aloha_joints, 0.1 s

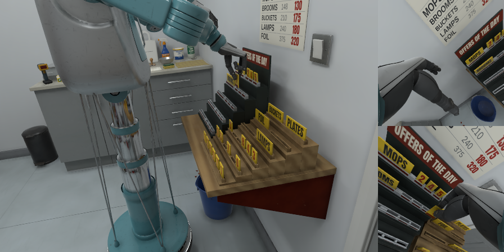R joints 60 34 -85 108 20 -80 85, 478 -121 241, 9 -1 -100, 99 -10 9, 0, tips 15 39 125, 17 53 126, 7 43 66. L joints 48 46 -38 129 43 -101 53, 432 220 397, 0 0 -100, -100 0 0, 96, tips 15 12 123, 21 -106 124, 4 -106 125. Torso joints 542. Base. Camera 164 -1015 479, 11 90 -42, 98 -16 -9
[0.834, 0.807, -0.671, 2.249, 0.743, -1.761, 0.931, 1.00, 0.015, 0.012, 0.123, 0.021, -0.106, 0.124, 0.004, -0.106, 0.125, 1.053, 0.587, -1.488, 1.880, 0.355, -1.399, 1.483, 0.00, 0.015, 0.039, 0.125, 0.017, 0.053, 0.126, 0.007, 0.043, 0.066, 0.542, 0.000, 0.000, 0.000]

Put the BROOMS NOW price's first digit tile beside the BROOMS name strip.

[0.832, 0.808, -0.670, 2.250, 0.743, -1.760, 0.931, 1.00, 0.015, 0.012, 0.123, 0.021, -0.106, 0.124, 0.004, -0.106, 0.125, 1.063, 0.418, -1.493, 1.718, 0.345, -1.403, 1.486, 0.00, 0.016, 0.046, 0.123, 0.018, 0.046, 0.124, 0.007, 0.043, 0.066, 0.543, 0.000, 0.000, 0.000]
